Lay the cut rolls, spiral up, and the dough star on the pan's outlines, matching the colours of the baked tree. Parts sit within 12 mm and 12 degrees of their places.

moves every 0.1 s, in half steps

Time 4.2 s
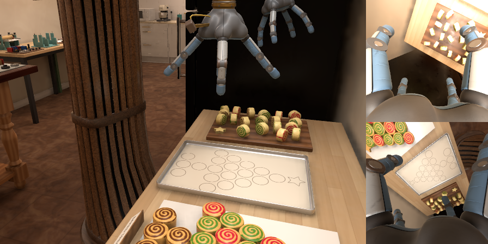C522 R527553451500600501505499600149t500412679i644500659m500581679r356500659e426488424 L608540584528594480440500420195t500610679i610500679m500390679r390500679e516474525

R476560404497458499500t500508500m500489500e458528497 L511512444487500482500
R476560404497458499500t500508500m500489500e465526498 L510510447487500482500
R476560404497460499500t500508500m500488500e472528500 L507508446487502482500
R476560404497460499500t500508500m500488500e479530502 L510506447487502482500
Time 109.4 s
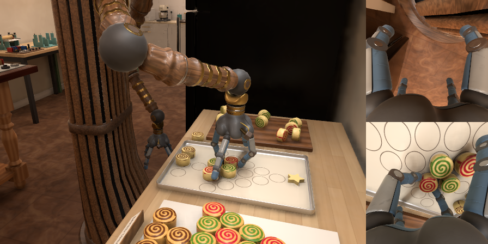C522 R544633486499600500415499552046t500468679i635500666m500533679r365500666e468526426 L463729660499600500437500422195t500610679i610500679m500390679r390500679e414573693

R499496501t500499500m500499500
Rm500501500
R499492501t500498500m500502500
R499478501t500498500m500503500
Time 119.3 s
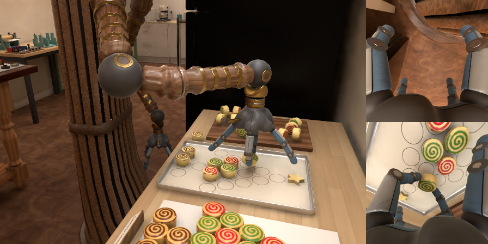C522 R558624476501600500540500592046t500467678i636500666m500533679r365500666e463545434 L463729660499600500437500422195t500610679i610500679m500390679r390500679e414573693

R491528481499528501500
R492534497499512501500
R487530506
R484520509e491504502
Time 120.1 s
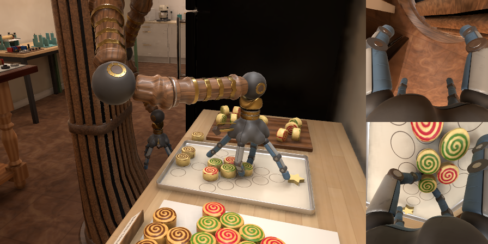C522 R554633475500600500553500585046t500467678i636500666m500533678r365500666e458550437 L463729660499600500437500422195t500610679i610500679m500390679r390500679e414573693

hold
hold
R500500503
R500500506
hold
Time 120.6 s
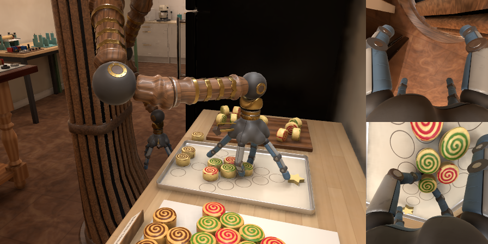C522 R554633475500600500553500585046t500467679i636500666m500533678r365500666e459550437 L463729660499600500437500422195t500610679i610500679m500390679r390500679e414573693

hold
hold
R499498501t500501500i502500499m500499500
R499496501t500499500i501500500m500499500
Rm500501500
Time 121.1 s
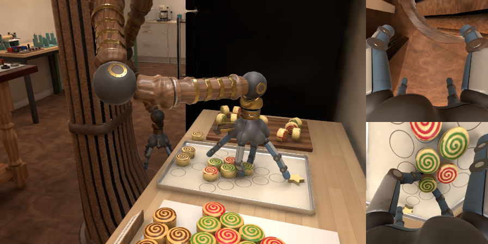C522 R554633476500600500553500585048t500466679i638500665m500533679r365500666e459550437 L463729660499600500437500422195t500610679i610500679m500390679r390500679e414573693

R499494501t500498500m500502500
R499480501t500498500i499500501m500503500
R498462504500498500500
R501436516501492499500i502500498r497500498
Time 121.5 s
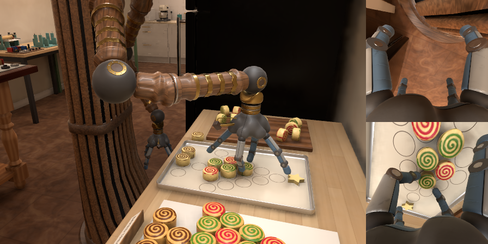C522 R554627476500600500551500586052t500464679i636500666m500536679r365500666e459548436 L463729660499600500437500422195t500610679i610500679m500390679r390500679e414573693

R505418533503482495500t500499500i506500495r494500495
R511426563509464492500i508500494m500501500r492500494
R516448590513448491500i507500494r493500495
R521470605516440491500i504500496
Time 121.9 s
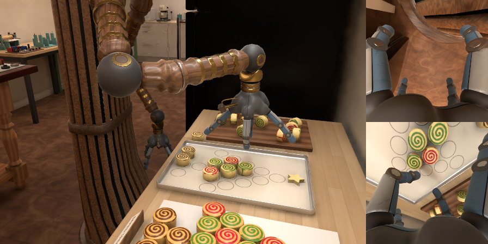C522 R558613492505600508522491597054t500463679i643500660m500537679r356500659e463544434 L463729660499600500437500422195t500610679i610500679m500390679r390500679e414573693

R522488612519438491500i502500498r497500498e549494510
R522496612520438493500i504500496
R522498609520438495500i503500497r499500499
R520500600519442497500i505500496
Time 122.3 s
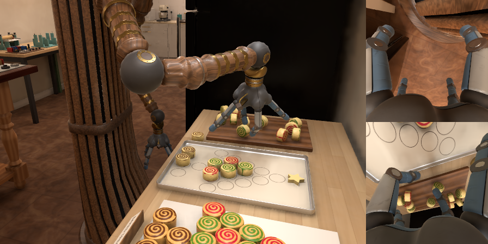C522 R564612519500597525470476592054t500463679i642500662m500537679r356500659e480543439 L463729660499600500437500422195t500610679i610500679m500390679r390500679e414573693

R516500590517450498500i503500497
R516500575516460499500r498500498
R512500559513468502500i505500496
R508498544510476502500i505500496
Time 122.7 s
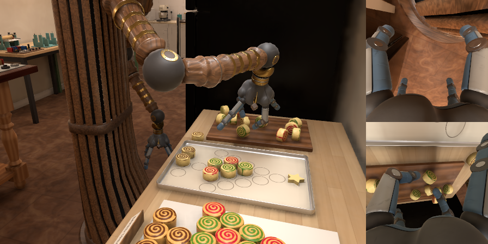C522 R566612532492594533449468580054t500463679i643500660m500537679r357500660e489543444 L463729660499600500437500422195t500610679i610500679m500390679r390500679e414573693

R504498531506484500500
R502500520504490499500i501500499
R501500510503494500500
R500498506
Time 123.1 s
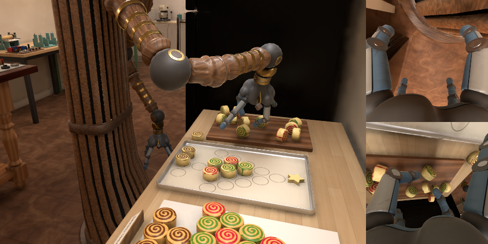C522 R567612536489593534443466575054t500463679i644500659m500537679r357500660e493544447 L463729660499600500437500422195t500610679i610500679m500390679r390500679e414573693

Ri502500498
hold
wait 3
R496500498i503500497
hold
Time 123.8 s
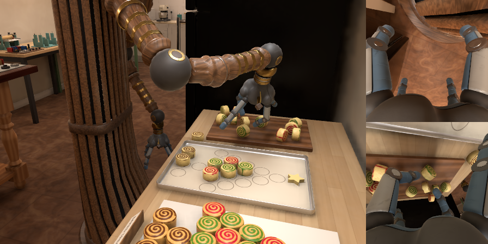C522 R567612536489593534443466575054t500463679i644500660m500537679r357500660e493544447 L463729660499600500437500422195t500610679i610500679m500390679r390500679e414573693

R497498500
hold
hold
R498516507t500498500m500502500
R494536514e502510509
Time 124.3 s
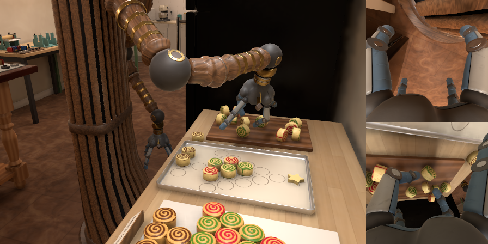C522 R567613536489593534443466575055t500463679i644500660m500537679r357500660e493544447 L463729660499600500437500422195t500610679i610500679m500390679r390500679e414573693

R490550519
R493554519
R492548518
R494534514
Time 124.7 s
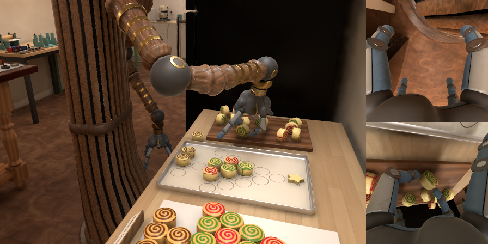C522 R565625540489593535443465575058t500461679i644500660m500539679r357500660e493549451 L463729660499600500437500422195t500610679i610500679m500390679r390500679e414573693

R495520507
R497510505
R497502503
hold
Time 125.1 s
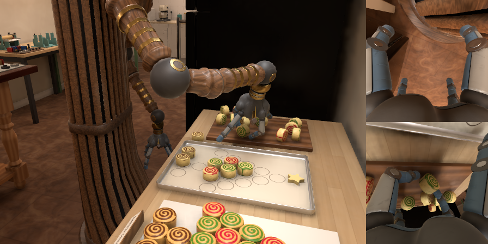C522 R565628541489593534443466575057t500462679i644500660m500539679r357500660e493550452 L463729660499600500437500422195t500610679i610500679m500390679r390500679e414573693

hold
Rt500502500i502500498m500497500
Rt500504500m500495500
hold
Rt500504500i503500497m500495500
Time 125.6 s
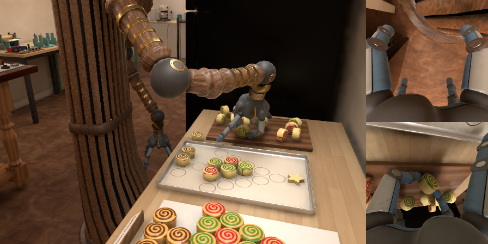C522 R565628541489593534443466575049t500466679i642500661m500535679r357500660e493551452 L463729660499600500437500422195t500610679i610500679m500390679r390500679e414573693

Rt500504500m500495500
Rt500501499i503500497m500497498r498500498
Rt500502499i500500499m500495498r501500501
R500492500t500504498i499500501m500493497r503500502
R499484499t500505499i498500501m500494499r503500503
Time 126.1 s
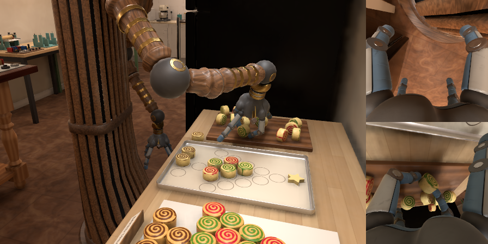C522 R565627541489593534443466575047t500466679i639500664m500533679r359500662e493550452 L463729660499600500437500422195t500610679i610500679m500390679r390500679e414573693

R499478496i499500500m500495499r503500502
R499478496500498500500t500504499i499500501r505500504
R499484499i494500504
Rr505500503
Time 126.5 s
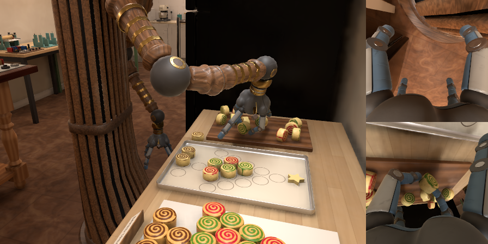C522 R565623541489593534442466574046t500467679i636500666m500533679r364500666e493549451 L463729660499600500437500422195t500610679i610500679m500390679r390500679e414573693

Ri499500501m500495498r502500502
Rr502500501
R500496500r502500501
R508486500496494496500t500503499r498500498
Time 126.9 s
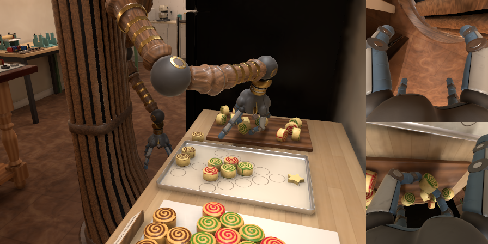C522 R566623541489593534442466574046t500467679i637500665m500533679r370500671e493549451 L463729660499600500437500422195t500610679i610500679m500390679r390500679e414573693

R524478500488482489500i502500498m500496498r493500495
R551482500476464482500
R568496492467452473500i502500498e586436525
R546516464472456472500m500497499r496500497e542452502
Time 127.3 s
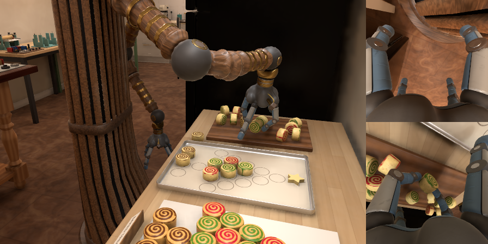C522 R578621538497599514419490558046t500467679i634500667m500532679r362500665e507539454 L463729660499600500437500422195t500610679i610500679m500390679r390500679e414573693

R511532434480468478500r498500498e489476472
R477532421491484487500
R462524424
R461518436
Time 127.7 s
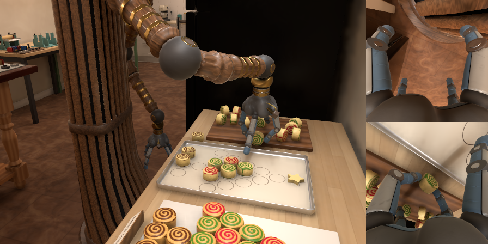C522 R573628522504600508413500549046t500467679i634500667m500533679r365500667e500536446 L463729660499600500437500422195t500610679i610500679m500390679r390500679e414573693

R468512446499500501500
R473500452493500504500
R472488450488500508500
R469476442490502507500
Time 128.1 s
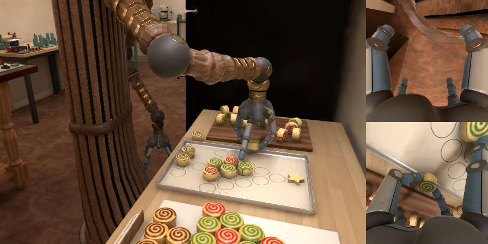C522 R567627510501600502413500549046t500467679i634500667m500533679r365500667e493534440 L463729660499600500437500422195t500610679i610500679m500390679r390500679e414573693

R466470432
R466480423497504503500
R470498422499506501500
R481522449
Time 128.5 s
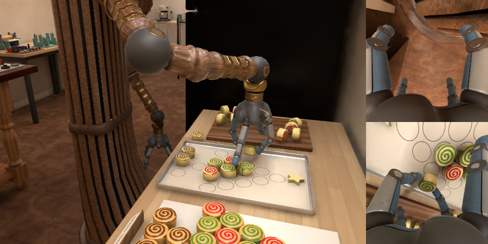C522 R560626493501600501415500552046t500467679i634500667m500533679r365500667e480529431 L463729660499600500437500422195t500610679i610500679m500390679r390500679e414573693

R493538480499502501500
R496536493499502501500
R492524491
R491512490
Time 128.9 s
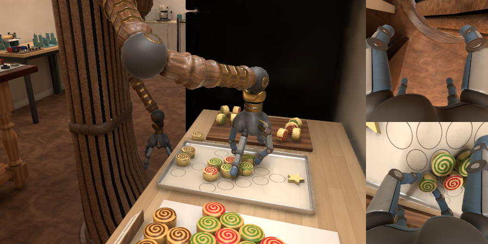C522 R559632491500600500415500553046t500467679i634500667m500533679r365500667e479532432 L463729660499600500437500422195t500610679i610500679m500390679r390500679e414573693

R492506494
hold
hold
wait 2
R499498501t500502499i504500497m500498499r496500497
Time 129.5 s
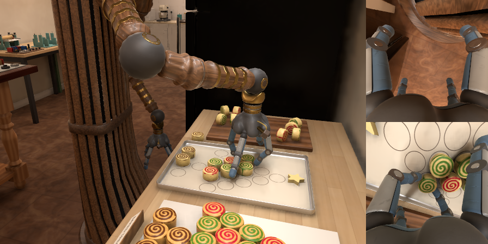C522 R559633490500600500415500553046t500468679i634500667m500533679r365500667e478532432 L463729660499600500437500422195t500610679i610500679m500390679r390500679e414573693

Rt500501500i502500499m500499500r498500499
R499496501t500499500i500500501m500501500r500500501
R499492501t500498500i499500501m500501500r501500501
R499478501t500498500m500502500e503484495
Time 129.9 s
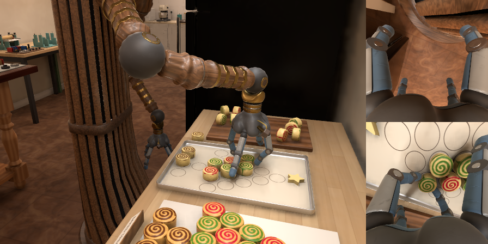C522 R559632490500600500415500553049t500466679i634500668m500534679r368500669e478532432 L463729660499600500437500422195t500610679i610500679m500390679r390500679e414573693

R501460504t500497500m500503500e506476492
R516438521500498500500e524472497
R535426539500496500500i505500496r494500495e548468505
R556440560500494500500i508500493r493500494
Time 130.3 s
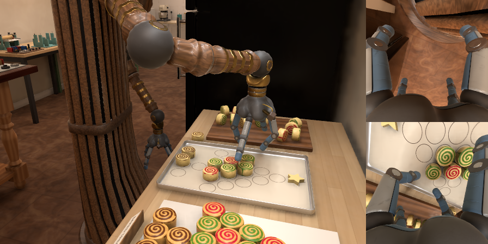C522 R564618495501600500414500551054t500463679i636500666m500537679r365500667e483525431 L463729660499600500437500422195t500610679i610500679m500390679r390500679e414573693

R574464579500492500500i508500493r490500492
R580484587500490500500i507500494
R579494588500490500500i505500496r491500493
R579496588499490499500i504500497
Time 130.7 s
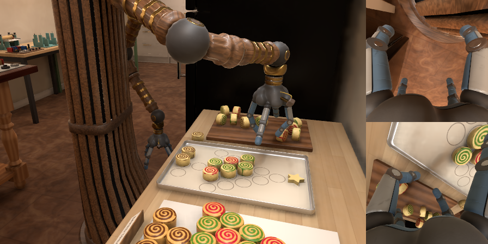C522 R585615517499600500410499544054t500463679i645500658m500537679r357500660e510525448 L463729660499600500437500422195t500610679i610500679m500390679r390500679e414573693

R580498587499490499500r497500497
R580500587500492497500r497500497e585496583
R580498587500492497500e579490585
R575498581500490497500r496500496
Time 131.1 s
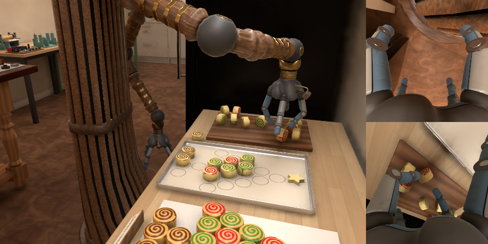C522 R601615534499600500408499538054t500463679i646500657m500537679r357500661e524524462 L463729660499600500437500422195t500610679i610500679m500390679r390500679e414573693

R567498572500492497500
R556498560500494497500r495500496
R544498546500494497500r497500497
R532500533r497500497
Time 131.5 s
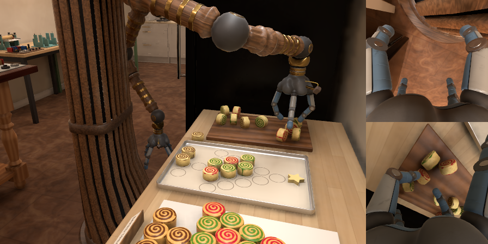C522 R613615546499600500406499533054t500463679i646500658m500537679r355500658e535523479 L463729660499600500437500422195t500610679i610500679m500390679r390500679e414573693

R523500522500498497500
R514498512
R507498507
R501498501
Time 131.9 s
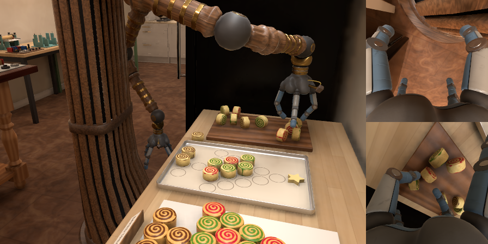C522 R616615549500600500406500533054t500463679i646500658m500537679r354500657e537523484 L463729660499600500437500422195t500610679i610500679m500390679r390500679e414573693

hold
hold
hold
R496512498t500498500m500502500e501502504
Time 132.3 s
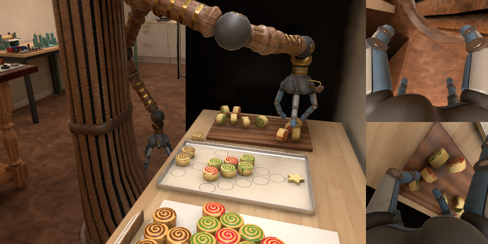C522 R616616549500600500406500533054t500463679i646500658m500537679r354500657e537523484 L463729660499600500437500422195t500610679i610500679m500390679r390500679e414573693

R496528498e498510507
R499538499e497518511
R497542500e496522514
R496536498501502499500e498516510
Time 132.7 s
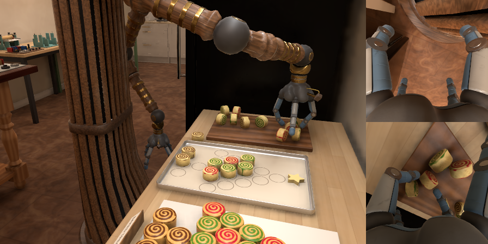C522 R616624550500600500406500533058t500461679i646500658m500539679r354500657e537527486 L463729660499600500437500422195t500610679i610500679m500390679r390500679e414573693

R497524497e498512507
R497514497
R497508500
hold
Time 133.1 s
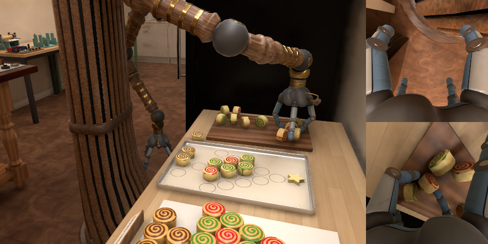C522 R616628549500600500406500534058t500461679i646500658m500539679r354500657e536528487 L463729660499600500437500422195t500610679i610500679m500390679r390500679e414573693

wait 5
R497498497
hold
hold
hold
Rt500506500m500494500
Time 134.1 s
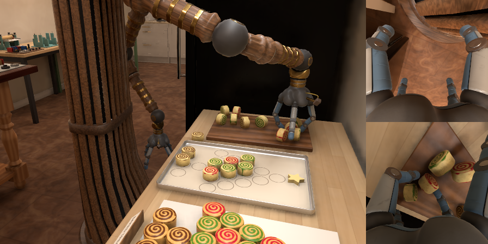C522 R616628549501600500406500534058t500461679i646500658m500539679r354500657e536528487 L463729660499600500437500422195t500610679i610500679m500390679r390500679e414573693

hold
Rt500506500m500494500
hold
Rt500504498i499500501m500494497r502500502
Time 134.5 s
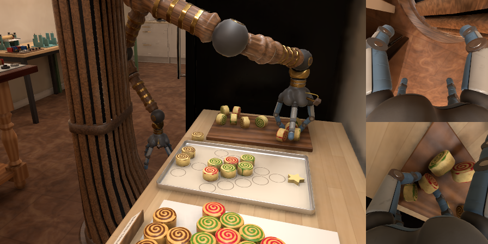C522 R616628549501600500406500534048t500467680i646500658m500535680r354500657e536528487 L463729660499600500437500422195t500610679i610500679m500390679r390500679e414573693

Ri496500504r507500506
R497494500t500505498i494500505m500493497
R497486500i494500505r508500506
R499478499i495500504r507500505
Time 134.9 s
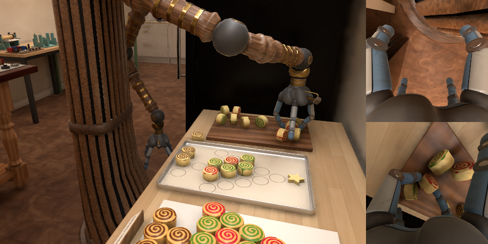C522 R616626549501600500406501534046t500468679i640500663m500533679r362500664e536528486 L463729660499600500437500422195t500610679i610500679m500390679r390500679e414573693

R499476499i495500504r507500505
R499480499
R497488500
hold
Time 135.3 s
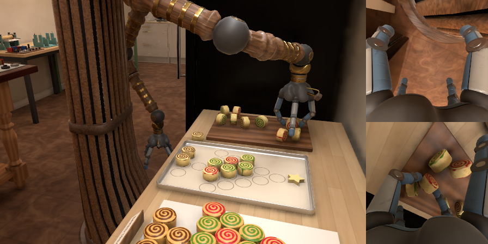C522 R616623549501600500406500534045t500468679i636500666m500533679r367500668e536526485 L463729660499600500437500422195t500610679i610500679m500390679r390500679e414573693

hold
hold
R496480498
R490462495t500503499m500495499
R464450487503498500500m500496499
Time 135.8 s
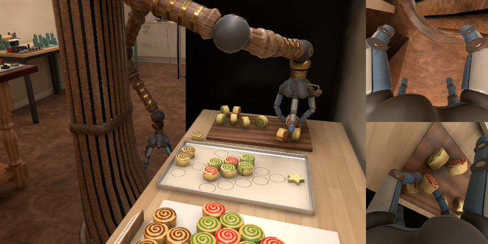C522 R614617549501600501406501533045t500468679i636500666m500533679r367500668e536525483 L463729660499600500437499422195t500610679i610500679m500390679r390500679e414573693

R432450475506496500500r499500499e467486425
R408468464507496499500i501500499e448494407
R393490456507494499500r498500499
R398514446508494500500
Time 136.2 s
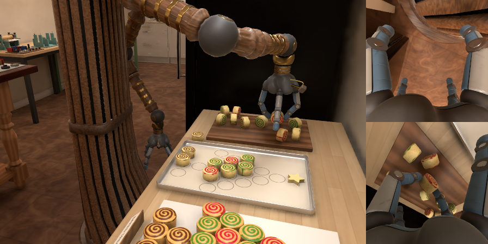C522 R594612541503600505405501530045t500468679i636500666m500533679r366500667e525524464 L463729660499600500437500422195t500610679i610500679m500390679r390500679e414573693

R413532436507496502500i499500500
R440548427
R464554424e447516459
R477548432
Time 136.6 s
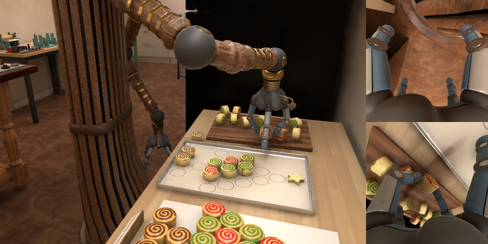C522 R583623525502600508404500529045t500468679i635500666m500533679r365500667e509530450 L463729660499600500437500422195t500610679i610500679m500390679r390500679e414573693

R481536439
R482528449
R483520454
R482506449
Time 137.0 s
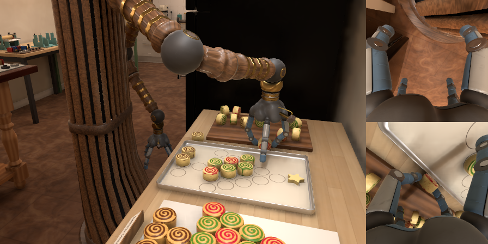C522 R579629513502600508404499528045t500468679i635500666m500533679r365500667e501532444 L463729660499600500437500422195t500610679i610500679m500390679r390500679e414573693

R480490442500504500500
R482476438500520500500
R485470441497538500500e462486470
R487476450496558501500
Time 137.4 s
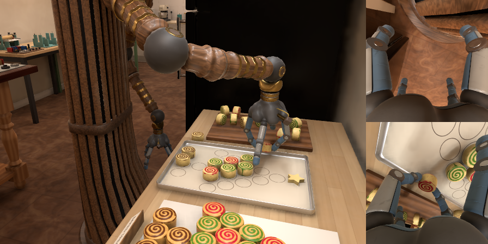C522 R576624500504600506412500548045t500468679i635500666m500533679r365500667e492530437 L463729660499600500437500422195t500610679i610500679m500390679r390500679e414573693

R490488458497574503500
R492496461497580503500r499500499
R492498461497582503500
R492498464498582504500e477526504
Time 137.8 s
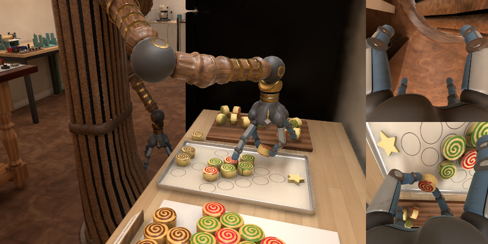C522 R574623490504600503458499591045t500468679i635500666m500533679r365500666e484535436 L463729660499600500437500422195t500610679i610500679m500390679r390500679e414573693

R494498463498582504500e480524505
R494500463498582504500e480528507
R494502463498582504500e480532510
R492500464498580504500e481530512
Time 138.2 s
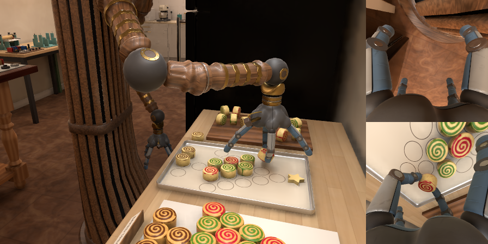C522 R573624482502600500520499598045t500468679i635500666m500533679r364500666e478542437 L463729660499600500437500422195t500610679i610500679m500390679r390500679e414573693

R493504468500572503500e481530512
R496518477500550503500e487526512
R495532488499528501500e492522512
R492534500500512500500e492518510
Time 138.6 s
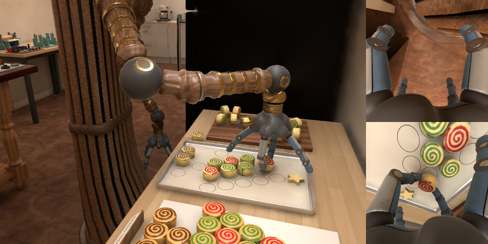C522 R572629477500600500552500585045t500468679i635500666m500533679r364500666e475548440 L463729660499600500437500422195t500610679i610500679m500390679r390500679e414573693

R485526508500504500500
R485516511
R490510509
hold
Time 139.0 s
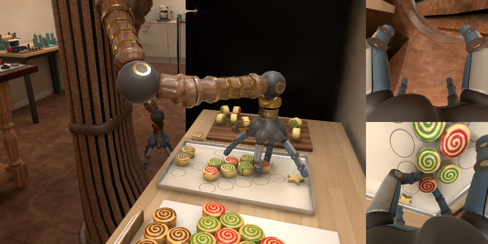C522 R569633479500600500553500585045t500468679i635500666m500533679r364500666e473550441 L463729660499600500437500422195t500610679i610500679m500390679r390500679e414573693

hold
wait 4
R498500504
hold
hold
